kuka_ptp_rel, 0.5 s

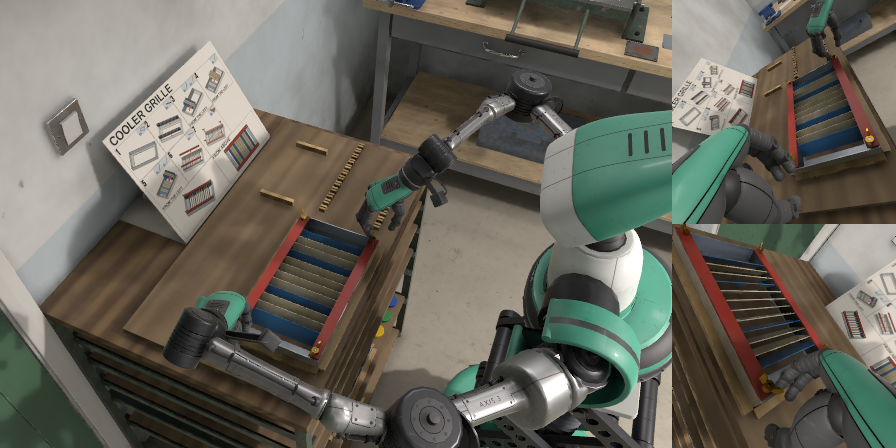R joints 102 52 -85 124 69 -67 46, 470 -60 81, 0 0 -100, 85 53 0, 35, tips 15 23 125, 24 75 126, 6 71 126, -10 39 62, -22 40 55. L joints 118 55 -93 52 130 -93 -67, 576 369 202, 0 -6 -100, -31 95 -5, 22, tips 15 -28 124, 24 -66 125, 6 -65 125, -10 -40 66, -22 -39 59. Torso joints 204. Base. Camera 228 778 1080, 25 -61 -75, -92 -40 1

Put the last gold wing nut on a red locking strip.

R: PTP_REL {A1 1.13, A2 -2.74, A3 2.05, A4 0.10, A5 2.77, A6 -1.77, A7 -0.76}
R: GRIP(32.7)
R: SET_index({index_x 0.0, index_y -5.1, index_z -0.5})
R: SET_ring({ring_x 0.1, ring_y 0.4, ring_z 2.4})
R: SET_little({little_x -0.5, little_y -0.1, little_z 3.3})
L: PTP_REL {A1 -0.11, A2 -0.24, A3 -0.02, A4 -0.51, A5 0.04, A6 -0.11, A7 -0.24}
